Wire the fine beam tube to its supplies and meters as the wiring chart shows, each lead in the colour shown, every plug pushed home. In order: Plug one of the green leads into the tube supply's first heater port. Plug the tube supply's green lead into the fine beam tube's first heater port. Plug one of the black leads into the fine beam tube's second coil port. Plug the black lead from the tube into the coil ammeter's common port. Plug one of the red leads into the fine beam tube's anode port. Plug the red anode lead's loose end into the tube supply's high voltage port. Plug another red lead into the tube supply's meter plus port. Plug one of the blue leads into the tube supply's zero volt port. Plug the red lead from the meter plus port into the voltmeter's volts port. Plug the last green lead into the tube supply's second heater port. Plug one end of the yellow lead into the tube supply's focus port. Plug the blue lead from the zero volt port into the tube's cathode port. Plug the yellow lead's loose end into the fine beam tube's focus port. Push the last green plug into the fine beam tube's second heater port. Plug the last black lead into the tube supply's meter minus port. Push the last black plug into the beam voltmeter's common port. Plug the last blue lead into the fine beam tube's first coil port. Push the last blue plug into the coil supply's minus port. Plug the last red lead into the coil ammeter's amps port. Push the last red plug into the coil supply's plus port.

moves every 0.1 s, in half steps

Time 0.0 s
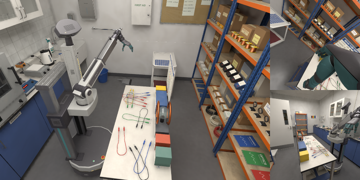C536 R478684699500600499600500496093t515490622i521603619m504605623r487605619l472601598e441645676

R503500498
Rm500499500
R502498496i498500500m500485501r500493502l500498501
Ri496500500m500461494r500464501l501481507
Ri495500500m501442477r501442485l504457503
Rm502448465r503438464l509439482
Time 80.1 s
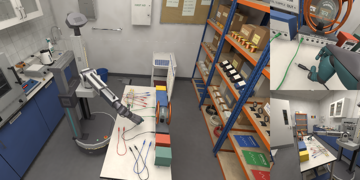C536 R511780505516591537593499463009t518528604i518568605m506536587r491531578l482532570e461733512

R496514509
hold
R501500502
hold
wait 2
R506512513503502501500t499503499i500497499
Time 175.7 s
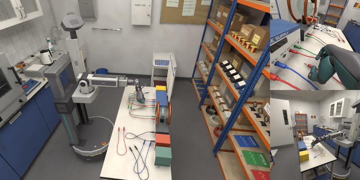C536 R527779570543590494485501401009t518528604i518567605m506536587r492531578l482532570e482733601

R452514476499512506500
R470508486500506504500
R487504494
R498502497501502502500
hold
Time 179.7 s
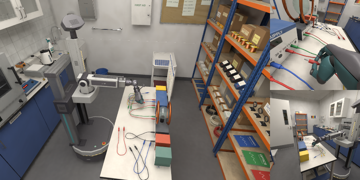C536 R524777570547588496485504401000t518537604i519558604m507533570r492529564l483531556e477734599

R514396552498496501500t501507496i501493496
R524408575497496499500i501492496
R525444603497496499500t500509495i501491495
R523482623t501510494
R520508629498496501500i502491495
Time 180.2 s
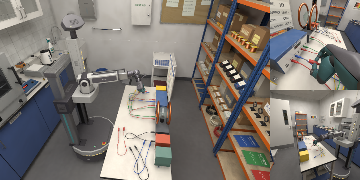C536 R529762596547588495488501401000t517537604i519558604m507533570r492529564l483531556e481719618

R525534622
R539562599500498500500
R548578569500498500500
R547578541
R541566519
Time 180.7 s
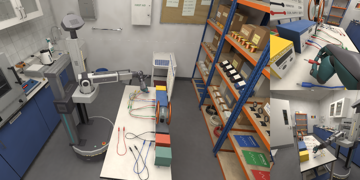C536 R539779617547588495489500401000t517537604i520558604m507533570r492529564l483531556e491733639

R534544505
R525522498
Ri501492495
Rt501507496i500495497
R501500497t501505497i500496498
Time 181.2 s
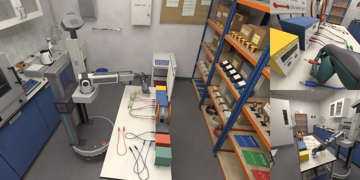C536 R543783617547588495489500401000t517536604i519558604m507533570r492529564l483531556e496738639

hold
Rm500500501r500500499l501500502
hold
hold
R513500499498504501500
R525500498499506503500
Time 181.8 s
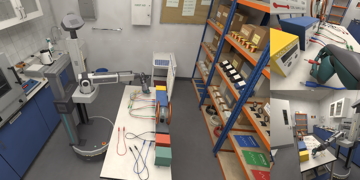C536 R544783617547588495489500401000t517536604i519558604m507533571r492529564l483531557e498738640

R529500498501508502500
R528500496500508500500
R524500497
R519500497
R515500498
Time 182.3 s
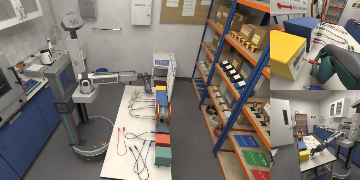C536 R551784616546589492484500401000t517536604i519558604m507533571r492529564l483531557e506738641

R511500498
hold
hold
hold
hold
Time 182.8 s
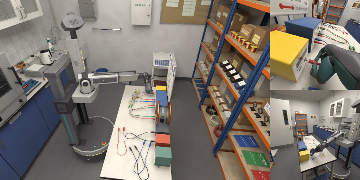C536 R552784616546589492484500401000t518536604i519558604m507533571r492529564l483531557e507738641

R505500497t501508495i501492496m500500502r500501500l501500502
R510500496t502512492i502489493m500500501
R512500497t502513492i502488493r499500499l500500501
R517500496t503515490i503486491m500500499
R521500496t503518489i502485490r499500497
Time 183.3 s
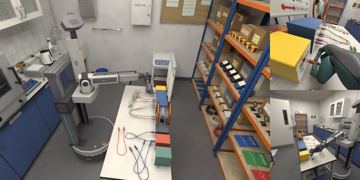C536 R555783616546589492484500401000t516537604i521557603m507533572r492529565l483531557e509738641

R521502496t504520486i502484488m500500498l501500500
R521502496t505522484i503482487r500500498
R524504497t507524481i504481485
Rt508525480i505480484
Rt507524481i505480483
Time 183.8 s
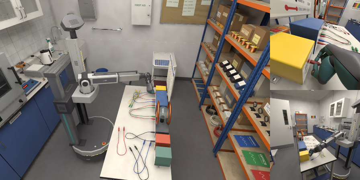C536 R557783616546588492484500401000t514538604i519557602m507533570r492529564l483531557e513738641

R514504496
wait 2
R505504497t504513492i503488493r500500499
R499504498t500499500i500499500r500500501l500500501
R499504498i500501500r499500500l499500500
R499502498r500500499l500500499
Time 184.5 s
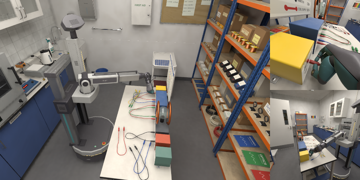C536 R557783616546588492484500401000t514537605i519557603m507533570r492529565l483531557e512738641

R494490499t500499499i500501500r500500499l501500500
R487476499i500501500l501500500
R476464499t500495500i499505501m500500501r500500501l500500501
R468462501t501492500i498508502m500502505r500501507l500500502
R469472500502500499500t503493500m500501510r500501506l500500507
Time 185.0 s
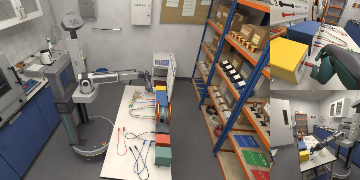C536 R552777616546589492484500401001t514532604i518562604m507533571r492529566l483531557e507732641

R478484500i499505501m500500510r499502509l500501510
R490492499m500502509r499502507l499501507
Rr499501506l499501505
Rm500503505r500501503
Rr500500502l500500504
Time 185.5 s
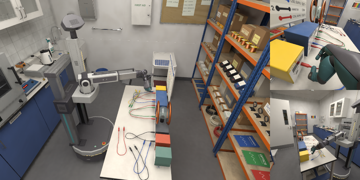C536 R549774617546588493484500401009t517528604i518568605m507535583r491531576l482532566e503730641

Rl500500504 E500502
Rm499500502 E500518
E500544
E500567
E500571
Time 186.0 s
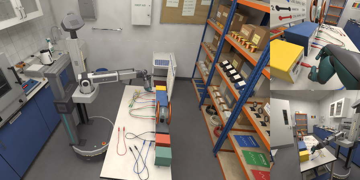C536 R549774617546588493484500401009t517528604i518568605m506536587r491531578l482532570e503730641

E500553
hold
hold
hold
hold
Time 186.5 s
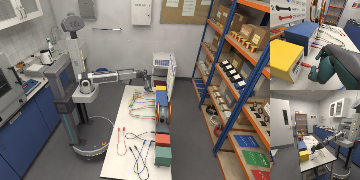C536 R549774617546588493484500401009t517528604i518568605m506536587r491531578l482532570e503730641

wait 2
E500499
E500486
E500461
E500437
E500428
E500442
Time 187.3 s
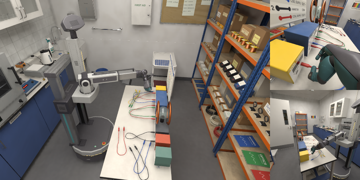C536 R549774617546588493484500401009t517528604i518568605m506536587r491531578l482532570e503730641

hold
hold
hold
hold
hold
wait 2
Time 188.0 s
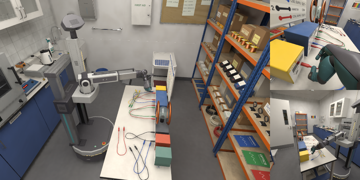C536 R549774617546588493484500401009t517528604i518568605m506536587r491531578l482532570e503730641

B500503500
B501509500
B503518500
B504528500
B505537500
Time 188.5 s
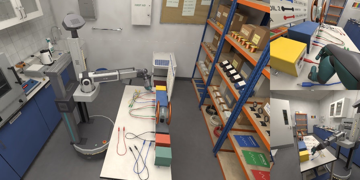C536 R550774622546588493484501401009t517528604i518568605m506536587r491531578l482532570e505730648

B507544500
B508551499
B508557499
B508561500
R500500500 B509564500
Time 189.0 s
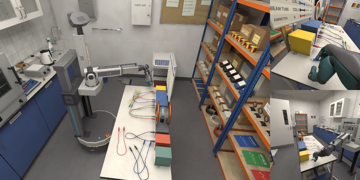C536 R556774653546588493484501401009t517528604i518568605m506536587r491531578l482532570e510730677

B510567499
B510568499
B510566500
B509564500
B509561500
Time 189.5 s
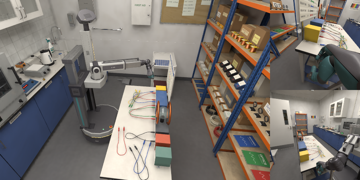C536 R563775689546588493483500401009t517528604i518568605m506536587r491531578l482532570e517730713

B508556500
B507550499
B506543499
B505535500
B504527500
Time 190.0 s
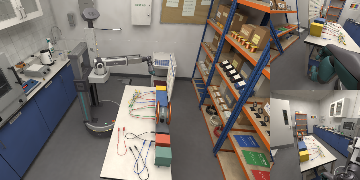C536 R568775714546588492483500401009t517528604i518568605m506536587r491531578l482532570e522730738

B503517500
B501508500
R500500496500500500500
hold
hold
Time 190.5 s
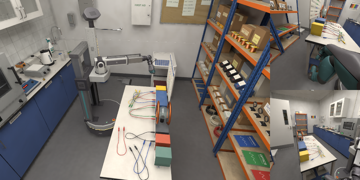C536 R568774718546588492483500401009t517528604i518568605m506536587r491531578l482532570e523730743

hold
hold
hold
R486500483500506500500
R466500462501514502500
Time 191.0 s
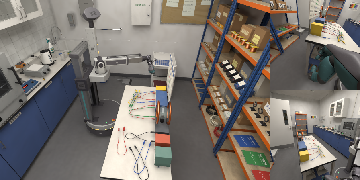C536 R567775717546588491481500402009t517528604i518568605m506536587r491531578l482532570e523730742

R444498439501524502500
R427498419501530502500
R417498408499534503500
R415498405500538504500
R415498405500538504500
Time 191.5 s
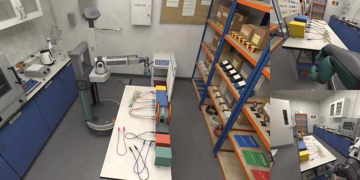C536 R547774696541589480455501411009t517528604i518568605m506536587r491531578l482532570e512729727

R415498405499538503500
R412498404499538503500
R412498404502538503500
R415498405502538503500
R415498405500538504500
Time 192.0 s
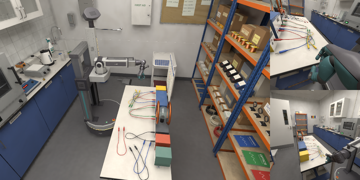C536 R523773670531590469427501431009t517528604i518568605m506536587r491531578l482532570e501728706

R415498405500538504500
R415498405499538503500
R415498405501538502500
R416498406501536502500
R427498416500532504500
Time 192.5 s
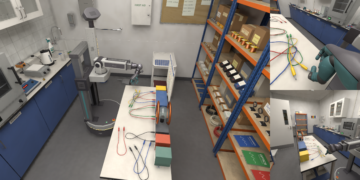C536 R498773644517591463408501460009t517528604i518568605m506536587r491531578l482532570e490727682

R441498431499528503500
R459498450499520503500
R473500470499512503500
R489500486
R500500496500502500500
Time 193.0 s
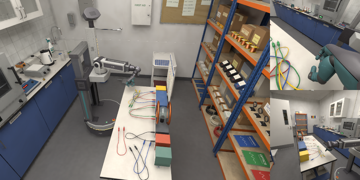C536 R488773633510592461403500475009t517528604i518568605m506536587r491531578l482532570e485727670

hold
R502500499
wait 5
R503500501
hold
hold
hold
R505502478500502500500
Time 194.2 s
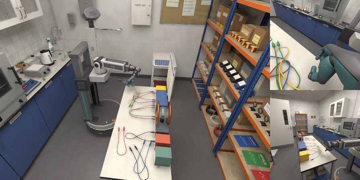C536 R488772633510592461403500475009t517528604i518568605m506536587r491531578l482532570e486727670

R509504454500506500500
R512508426500510500500
R517510404500514500500
R519510393498516501500
R517508389498516501500
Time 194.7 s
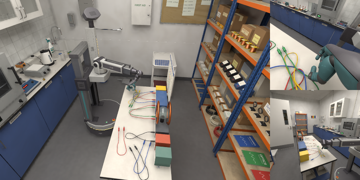C536 R491774611505592460401500486009t517528604i518568605m506536587r491531578l482532570e493729650

R517508389500514500500
R517510389499514498500
R518512391497516499500
R517512397498520501500
R511514421498528501500
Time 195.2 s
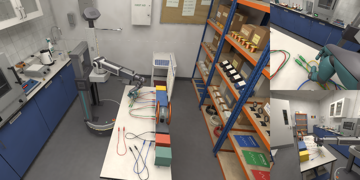C536 R495777581499592460400499502009t517528604i518568605m506536587r491531578l482532570e504731619

R505518449497536499500
R500516474499532498500
R500512488500522500500
R500506496500512500500
hold
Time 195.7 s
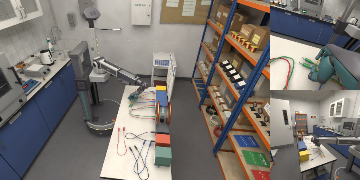C536 R495781574489591461403500526009t517528604i518568605m506536587r491531578l482532570e509734605

hold
hold
hold
R500514486494502499500t500503500i500497500
R501530471490504499500t501503499m500500499r500500499l501500500
R501532471490506499500t500501500i500499500m501500500l501500501
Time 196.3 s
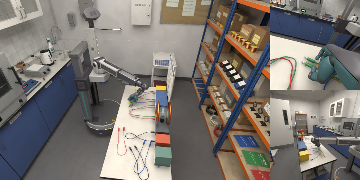C536 R495784571489590458404501528007t517530604i518566605m506536587r491531578l482532570e509738603

R501524476492504498500t501500500i500499500
R499522487494502499500t500504499i501494498m500499498r500499497l501500499
R499524498t500500501i500499500m499500500r500500499l500501501
R500520500l500501501
R498512501t500499501r500500501
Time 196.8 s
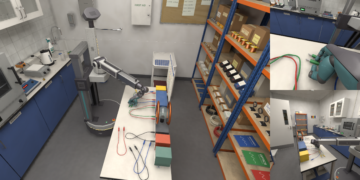C536 R494791567489588454405503530004t518531604i518563604m506536586r491531578l482532570e509744601

R492508503
R487506506i499503502
R489506505
R496506500i499504502
R503508498i499505503r500501499
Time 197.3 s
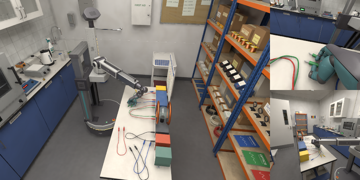C536 R492791568489588454405503530003t518531604i519562603m506536586r491531579l482532570e507744601

R508510497i499506503
R506518498
R503524498t500502500i499501502r500500499
R502524499t500505500i500497501
hold
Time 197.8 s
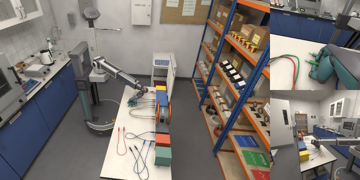C536 R493792568487588455405502530001t518533604i519560602m506536586r491532578l482532571e509745601

Rt500504500i500498502
Rt500501500i499502503
Rt500503498i499498501m501500499r500499498l501500499
Rt500508495i500494498m501498496r500499496l501499496
Rt501512493i501491496m501498496l502499496
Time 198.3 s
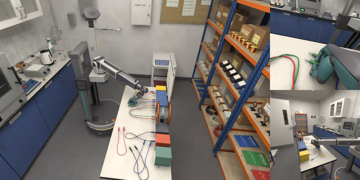C536 R493792568488589456404501530000t518536604i519556601m506536585r491531577l482532569e509745601

Rt501512493m500498496r501499496l502499496
Ri502491496m500498496r501499496l502500496
Rm500498496r501499496l501499496
Rm500498496r500499496l501499496
Rm500499496r500499496l501499496
